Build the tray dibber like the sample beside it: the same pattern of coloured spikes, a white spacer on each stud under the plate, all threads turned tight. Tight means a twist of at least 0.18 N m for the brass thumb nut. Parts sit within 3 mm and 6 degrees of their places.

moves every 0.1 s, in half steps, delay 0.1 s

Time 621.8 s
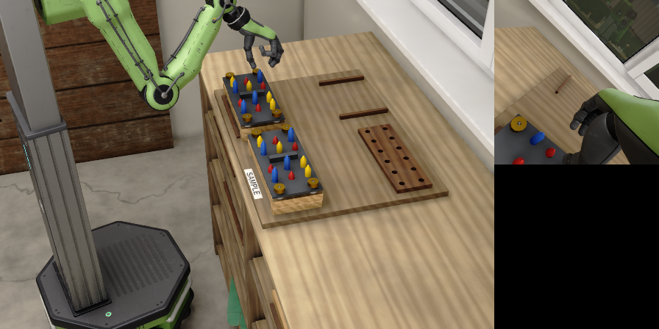C538 R503729664505599485595500531036t515522625i524572625m506572625r490540566e434728628

R492510534490466495500
R490510535493468496500
R488510537492468494500
R488512541492466494500
R487516546493466496500
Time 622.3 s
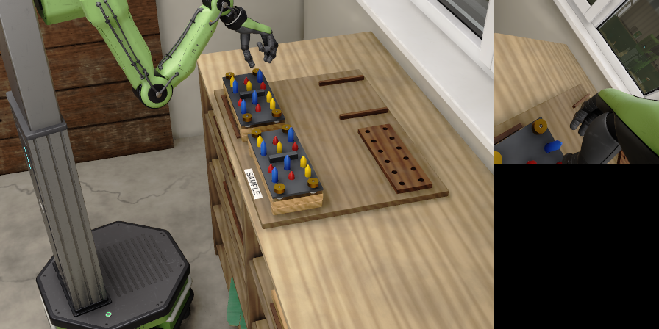C538 R501732674517596480579499561036t515521625i524572625m506572625r490540566e428730637

R486520548494468495500
R489530539497478497500
R493536525499488498500
R495526512
hold
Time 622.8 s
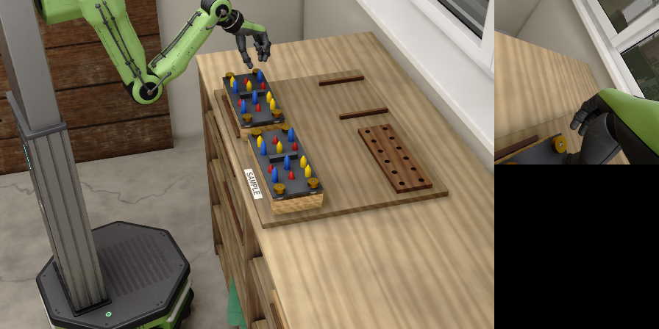C538 R499739683522595480567500574036t515522625i524572625m506572625r490540566e421732643

R500500500500500500500
hold
hold
R500500500
R500506500
R499516498
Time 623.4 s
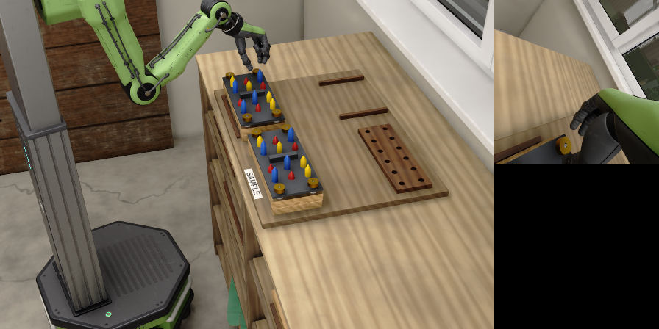C538 R499740683522595480567500575036t515522625i524572625m506572625r490540566e421732643

R499524498
R500526500
R500520500
hold
R500502500
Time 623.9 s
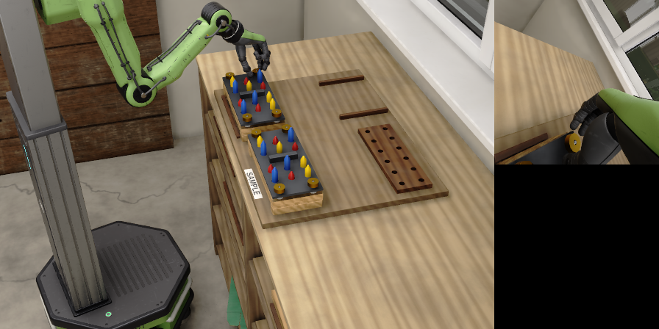C538 R499745683522595480567500574036t515522625i524572625m506572625r490540566e418732641

hold
hold
Rt500506500i500495500m500495500
hold
Ri500495500
Rt500505500i500495500m500495500
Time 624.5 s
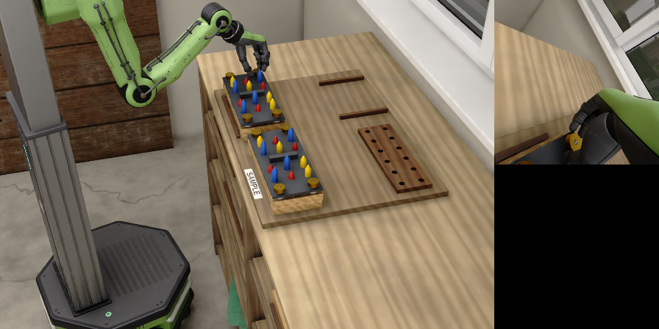C538 R499745683522595480567500574026t515527625i524568625m506567625r490540566e418732641

Rt500505500i500495500m500495500
Rt500500499i500495500
Rt500499499i500494500m500495500
Rt500508498i499497499m500497499
Rt502522494i498492497m500493496r500500497
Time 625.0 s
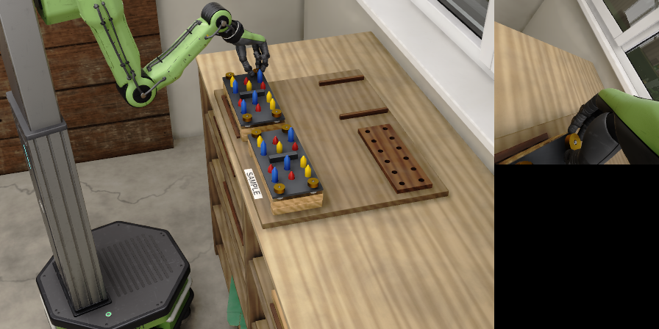C538 R499745683522595480567500574020t515528624i524562626m506562625r490540566e418732641

Rt503533488i497487495m500488494
R500500500503506503500t504534486i498485494m500487493r500500497
R502498501509518510500m499486493r500500497
R504498501512526513500r500500497
R504498499514528512500t506532487r500500497
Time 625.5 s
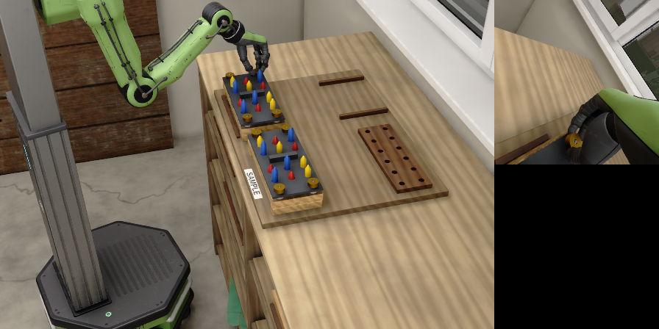C538 R499745682515598484574500567016t512531624i525562625m506562624r490541561e420732641

R504498499514528512500m500486494r500500497
R504498499516530512500
R504498499516530510500t510532486r500501497
R503498497516530510500
R503498497517530507500
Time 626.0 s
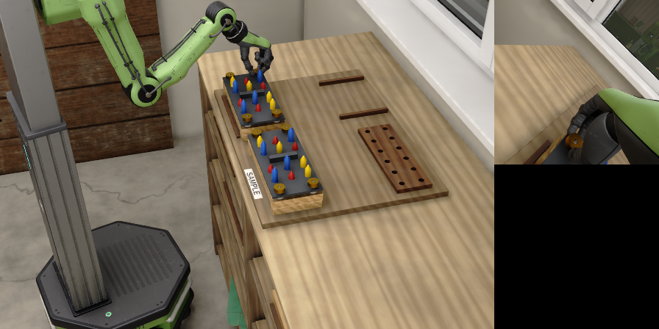C538 R499745682502600496589500545016t510531624i525561625m506563624r490541557e422732640

R503498497517530507500t512532486i496487495r500501499
R501498498517528507500
R501500498518528505500
R501500496520528504500t513532486i497486495m499483493r499501499
R500500494520528504500t508531487
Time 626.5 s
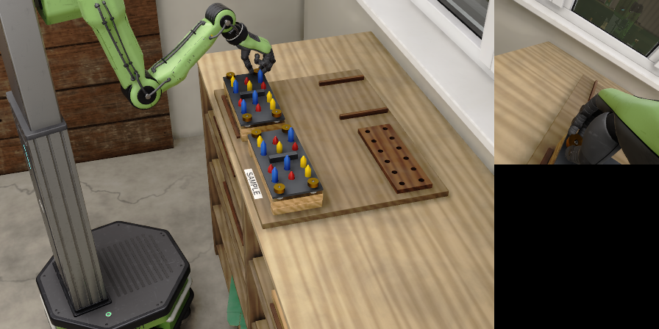C538 R499745683498599513598499520015t516532624i523560625m507564625r490542556e421732637

R500500494516522504500
hold
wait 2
Rt503516495i499493498m499491497
Rt499500500i500501500m500499500
Rt500499500i500502500m500501500
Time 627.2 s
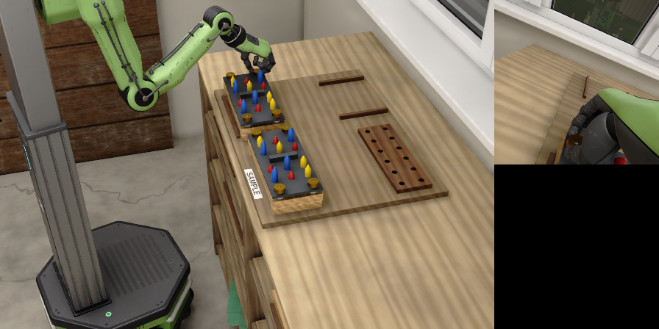C538 R499745683498598520599499511016t516531624i523560625m507564625r489543555e420732635

Rt501498500i500503500m500503500
Rt501497500i500503500m500503500
Rt500492500i500508500m500508500r500499503
Ri500509500m500506500r500499505
Rt499495500i500506500m499503500r501499505
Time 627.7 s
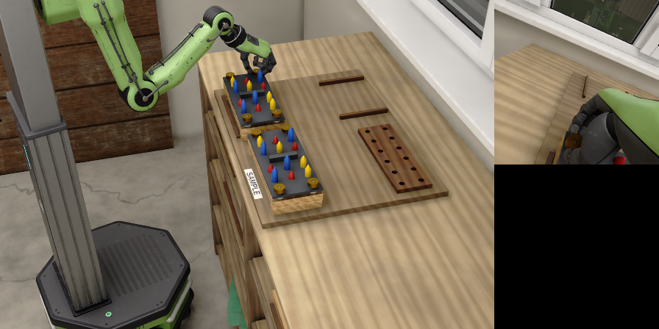C538 R499745682498598520599500510030t516525624i524568625m507570625r489542557e420732635

Rr501499505
Rr500499505
R500500500496494499500r500499505
R501500502489484499500
R499500504482476497500
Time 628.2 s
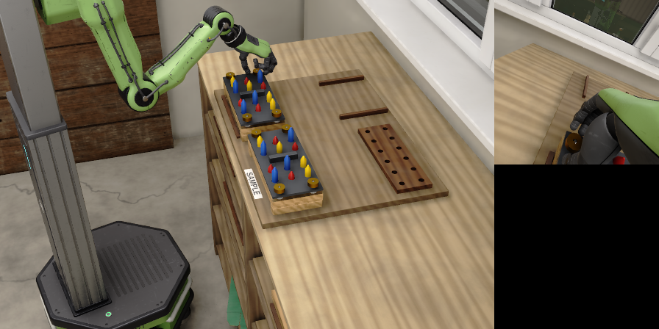C538 R499745682498598517599500513036t515521624i524572625m506572625r490541565e421732636

R499500504482472495500
R499500504482472495500
R499500502482472495500
R499498502483472493500
R499498502483472493500
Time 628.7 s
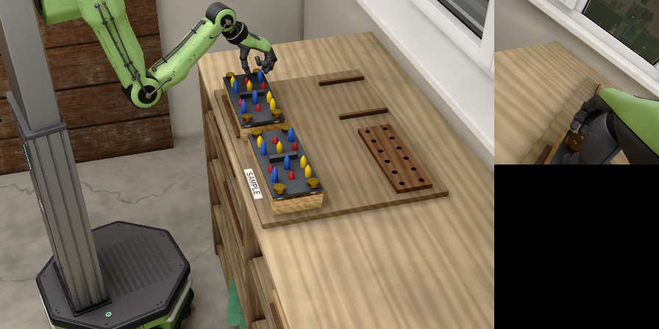C538 R499745682501600498591500541036t515521624i524572625m506572625r490541566e422732639

R497500505485472492500
R497500505484472490500
R497500503484472490500
R496500501484472488500
R496502501486472488500
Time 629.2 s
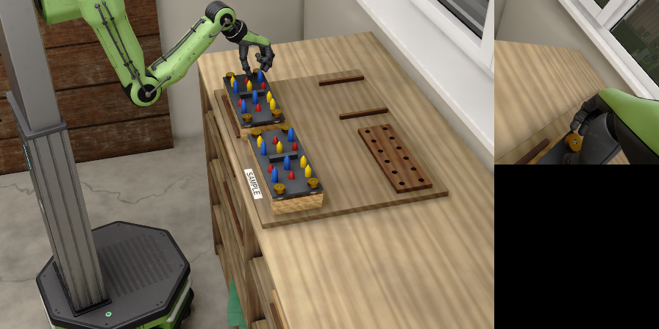C538 R499745682512598485577500563036t515521624i524572625m506572625r490541566e421732641

R497502503486472488500
R497500503488478489500
hold
hold
R500500500
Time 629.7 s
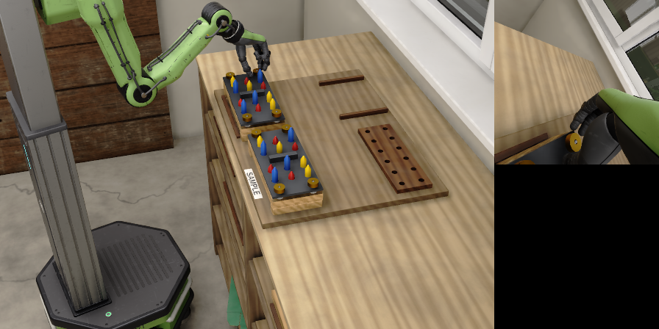C538 R499745682522596480567500574036t515521624i524572625m506572625r490541566e418732641

hold
Rt500505500i500495500m500495500
hold
Rt500505500i500495500m500495500
Rt499505500i500495500m500495500
Rt499504500i500495500m500495500
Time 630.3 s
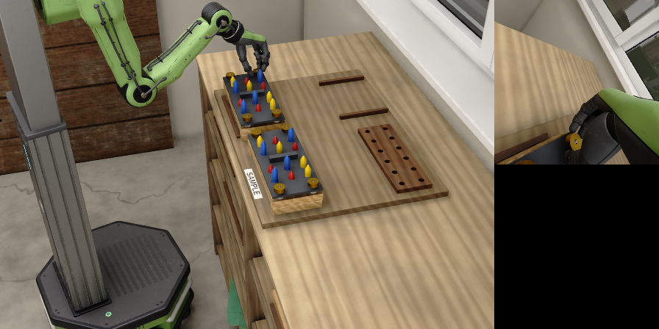C538 R499745682522596480567500574024t515527624i524566625m506566625r490541566e418732641

Rt500504500i500495500m500498500
Rt500502500i500499500m500501500
Rt501511497i499495499m500494498r500500499
Rt502523492i498489496m500488495r500500497
Rt502524491m499487494
R500500500503506503500t502521492m499488495r500500497
R502498499509516508500t502522492i498489496m499487495r500500497
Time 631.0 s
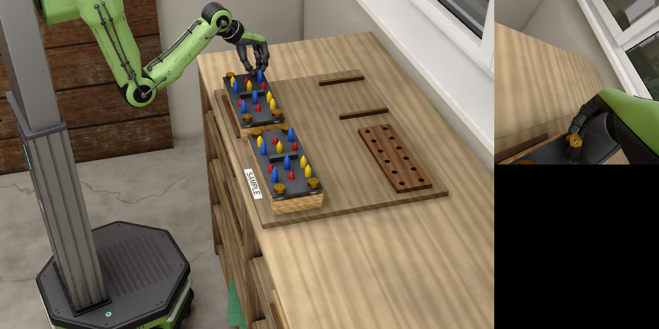C538 R499745683521596481568500573017t515531624i524562625m505564625r490541563e419732641

R504498499512524513500
R504498499514528512500t503523492i498488496r500500497
R503498497516530512500t505526490i498487496m500486495r500501497
R503498497516530510500t507529488i498486495m500485494
R503498495516528510500t508531487i497485495m500484493r500501497
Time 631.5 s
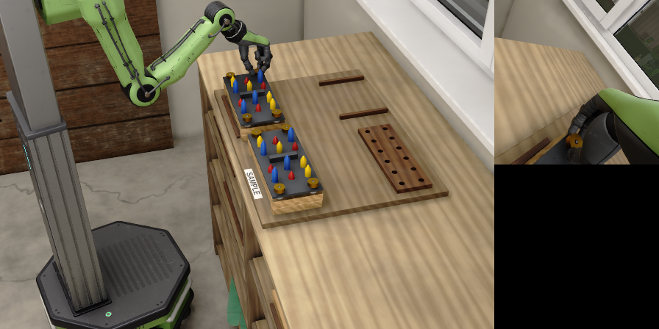C538 R499745683508599490583500556016t511531624i524561625m506563625r490541559e421732640

R503498495516528510500t509531487r500501498
R503498495515530508500
R503498495517530507500t512531487r500501499
R502500493517530507500
R502500493518528505500
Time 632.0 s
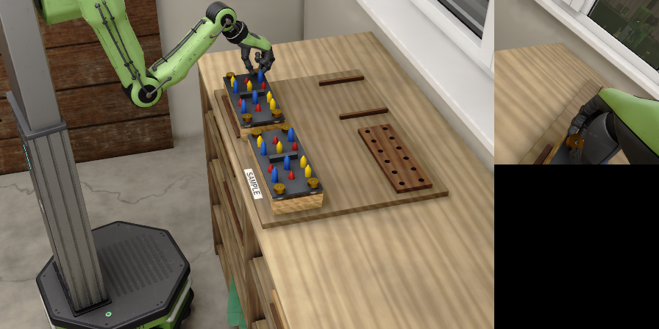C538 R499745683498600506595500530015t508532623i524561625m506563625r490543556e422732638

R500500494518528505500t515531487i497485494
R500500494518528505500
R500500494516524504500t517531487
hold
R499500498
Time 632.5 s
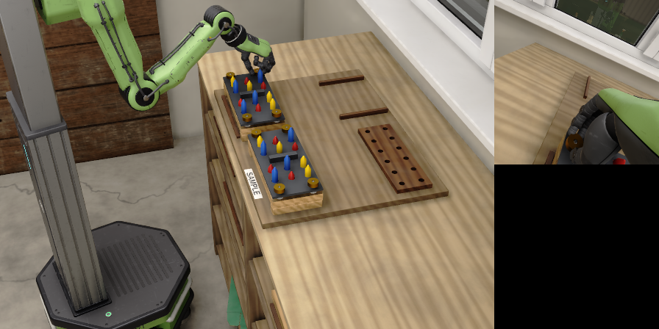C538 R499745682498598520599500510015t508532623i524561625m507563625r490543556e420732635

Rt518531486m499483492
hold
Rt510516495i498492497m499491497
Rt499500500i500499500m499500500
Rt499498500i500501500m499501500
Rt500497500i500503500m500503500
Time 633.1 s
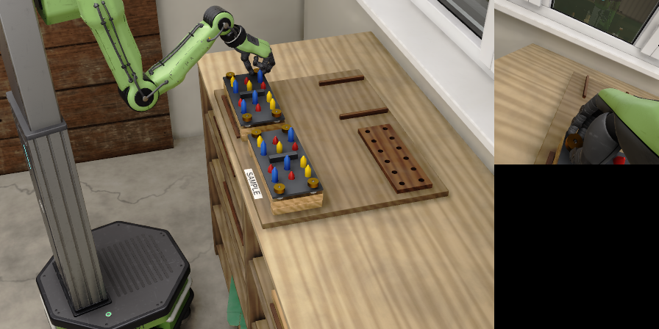C538 R499745682498598520599500510018t507530623i524562626m507565625r490543556e420732635

Rt501497500i500504500m500503500
Rt503492501i500509500m500508500r500499502
Rt505492501m500509500r500498506
Rt505495501m500508500r500498508
Rt504498500m500503500r500498506
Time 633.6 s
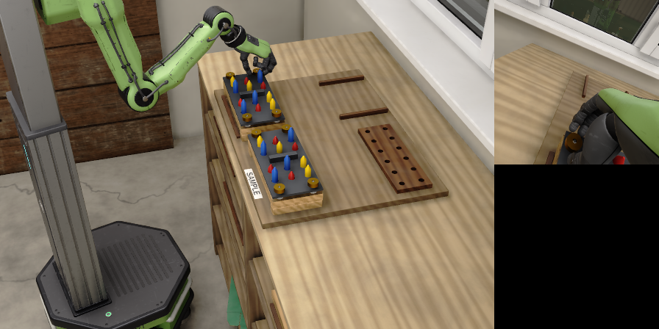C538 R499745682498598520600500510036t512522624i524571626m507574625r490541561e420732635

Rt503500500m500498500r500499504
Rr500500503
Rr500500502
hold
hold
